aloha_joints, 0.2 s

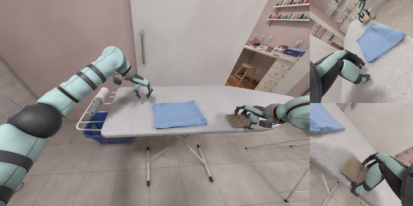R joints 57 115 -50 121 84 -44 61, 514 -413 900, 11 -1 -99, 99 -4 11, 40, tips 13 5 98, 13 78 99, 5 37 53. L joints 98 33 -47 57 124 -95 -9, 651 19 948, 0 0 -100, -17 98 0, 29, tips 13 -18 104, 18 -60 105, 4 -60 105. Torso joints 134. Camera 235 -7 1249, 77 -6 -64, -6 -100 2
[1.711, 0.577, -0.812, 0.998, 2.164, -1.659, -0.157, 0.36, 0.013, -0.018, 0.104, 0.018, -0.060, 0.105, 0.004, -0.060, 0.105, 0.992, 2.007, -0.869, 2.119, 1.461, -0.764, 1.066, 0.50, 0.013, 0.005, 0.098, 0.013, 0.078, 0.099, 0.005, 0.037, 0.053, 0.134]

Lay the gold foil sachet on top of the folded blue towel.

[1.711, 0.577, -0.812, 0.997, 2.164, -1.659, -0.158, 0.36, 0.013, -0.018, 0.104, 0.018, -0.060, 0.105, 0.003, -0.060, 0.105, 0.998, 1.993, -0.859, 2.116, 1.465, -0.787, 1.075, 0.31, 0.013, 0.010, 0.098, 0.013, 0.068, 0.098, 0.005, 0.037, 0.053, 0.134]
